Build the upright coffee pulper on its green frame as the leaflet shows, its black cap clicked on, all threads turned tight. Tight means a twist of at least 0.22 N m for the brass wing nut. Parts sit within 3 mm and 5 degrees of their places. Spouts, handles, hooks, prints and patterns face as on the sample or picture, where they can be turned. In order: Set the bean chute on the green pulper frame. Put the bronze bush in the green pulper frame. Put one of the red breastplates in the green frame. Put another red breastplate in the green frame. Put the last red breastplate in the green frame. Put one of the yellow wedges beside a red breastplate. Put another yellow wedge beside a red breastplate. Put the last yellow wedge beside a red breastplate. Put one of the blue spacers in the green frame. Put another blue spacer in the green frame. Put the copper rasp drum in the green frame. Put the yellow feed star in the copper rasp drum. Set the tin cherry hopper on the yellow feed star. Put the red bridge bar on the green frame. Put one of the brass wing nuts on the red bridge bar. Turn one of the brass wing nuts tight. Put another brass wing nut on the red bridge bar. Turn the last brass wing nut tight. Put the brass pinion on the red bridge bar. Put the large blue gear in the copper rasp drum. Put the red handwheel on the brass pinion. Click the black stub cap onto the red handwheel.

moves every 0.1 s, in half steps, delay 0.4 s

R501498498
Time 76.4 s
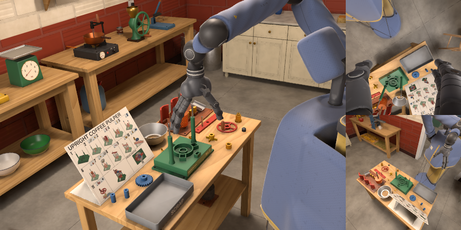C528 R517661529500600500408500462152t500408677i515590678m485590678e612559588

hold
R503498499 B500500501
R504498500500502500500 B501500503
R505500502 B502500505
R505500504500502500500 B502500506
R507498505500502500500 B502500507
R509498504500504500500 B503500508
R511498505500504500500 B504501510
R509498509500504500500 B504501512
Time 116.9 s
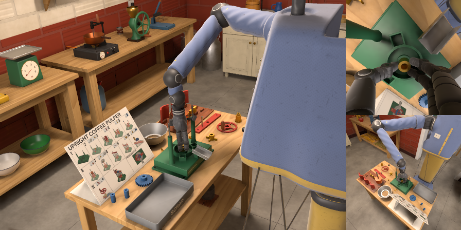C528 R500746623504600497515496401024t500476675i515524677m485521677e559604693

R500504504520500504500t500504499i500497499m500497499e461498480
R500508500512500503500t500510497i500491498m500493498
R501510498t500490505i500506503m500506503
R503512497
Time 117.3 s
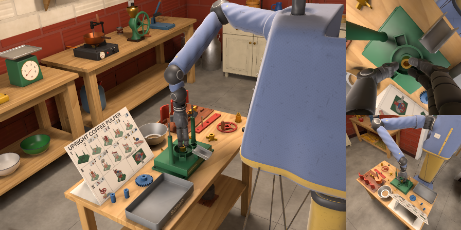C528 R500741625500600505515505401021t500478676i515521678m485522678e558600692

R503516497i500508503
R502522496t500496501i500510504m500506502
R502526496i500512505m500507503
R502524495i500515506m500510505
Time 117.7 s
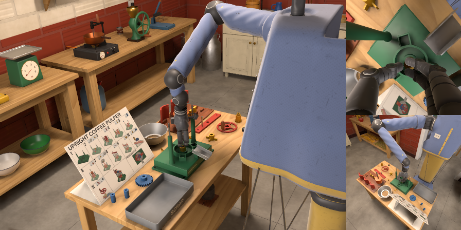C528 R500743626498599514515514402003t500488673i515513675m485514676e552600690

R502522495i500517507m500513506
R502522495i500519507m500515506
Ri500521507m500517507
Ri500523508m500519508
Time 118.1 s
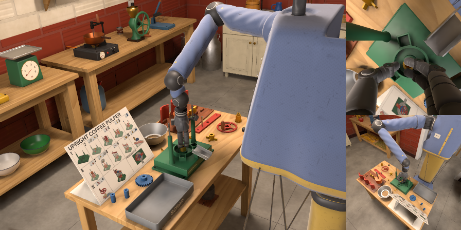C528 R500745626498599514515515402009t500479677i515511674m485512674e551602689

Ri500525508m500521508
Ri500527509m500523509
R502520496i500529509m500525509
R501512498i500531509m500526509
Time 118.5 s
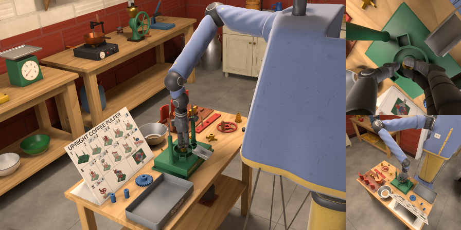C528 R500745625498599514515514402009t500479677i515510674m485511674e551602689

R501506498i500532509m500528509
R502500496i500532508m500528508e496498500
R503496493i500530507
R504488491i500527505m500524505
R504478495i500519503m500516503
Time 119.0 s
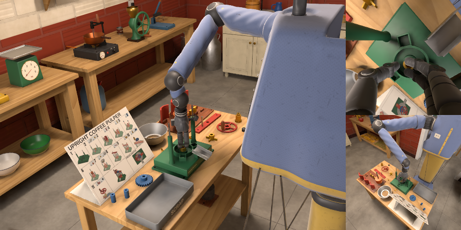C528 R500745626498599515515515402012t500479677i515513676m485513676e552602689

R503476497i500502499m500496498
R501478498i500481496m500482495
R502488496i500477495m500481495
Ri500481496m500487497
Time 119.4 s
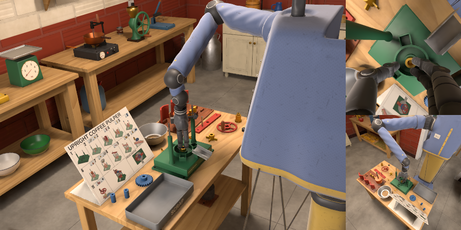C528 R500742626498599514515514402034t500479677i515536683m485535683e552599690

hold
Rm500497499
R499492497t500496500i500502499m500503499
R501466498t500494500i500505500m500505500
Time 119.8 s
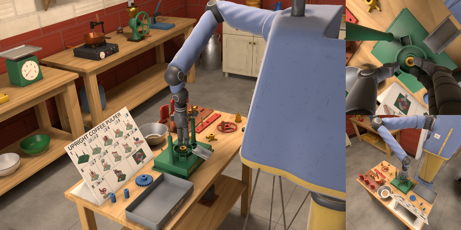C528 R500739626498599514515514402026t500479677i515529681m485526680e553597690

R497440503i500505500m500505500
R482428527501494498500e527448512
R465434555499490497500e540448518
R454450578499488497500e548464521
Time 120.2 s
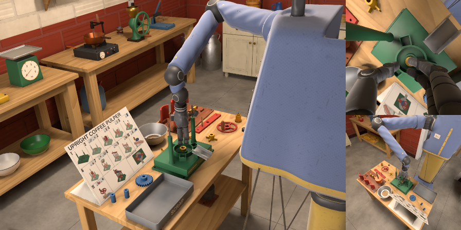C528 R500738626498599514515514402019t500479677i515520678m485520678e553597690

R447466590499486497500e544478519
R444480593499484497500e530486511
R442484592498484499500e523490508
R444490591498484499500
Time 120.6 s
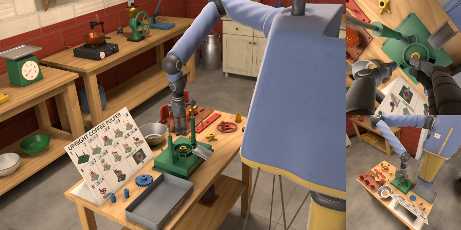C528 R497726632498599514519514403029t500473677i515525678m485525678e558587692

R446488592498484499500
R449492596500482500500
R454492600500482500500e502500501
R461494603500482500500e500498500
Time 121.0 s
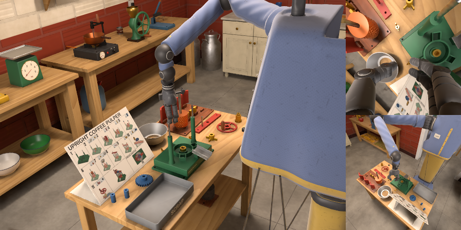C528 R485721652499599512530512405029t500473677i515525678m485525678e564583694

R470492603498482499500
R482494606498482499500
R492494608500482500500
R501494607500480500500e514520508
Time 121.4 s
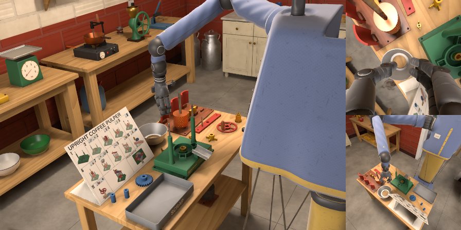C528 R476720670498599510540510409029t500473677i515525678m485525678e566582695

R511492608500480500500e523526512
R525492607500482500500
R534492602500482500500
R543494600498482499500
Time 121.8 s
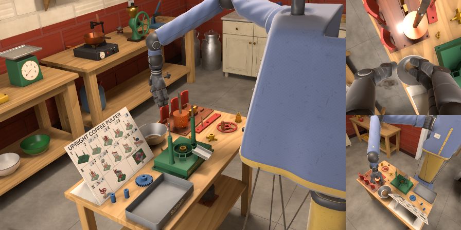C528 R470719695499600507553507416029t500473677i515525678m485525678e568582696

R549494598498482499500e531528514
R554494596500482500500
R560496592500484500500
R558498591500484500500e526530509
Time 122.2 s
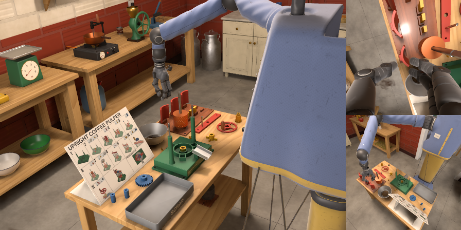C528 R475718718498600505565505424029t500473677i515525678m485525678e574585698

R559502589498484499500e521536507
R559510589498486499500e509530504
R554514585501486498500
R544524570501488498500
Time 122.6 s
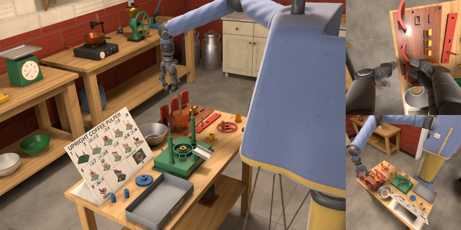C528 R486718739498600503574504433029t500473677i515525678m485525678e583588701

R533536549500492500500
R518534528502494501500e487550499
R512530512
R506520501
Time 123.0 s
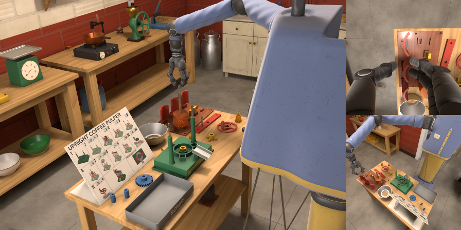C528 R498720758498600501581502442029t500473677i515525678m485525678e587592703

R502508496
hold
R502496496500500500500
hold
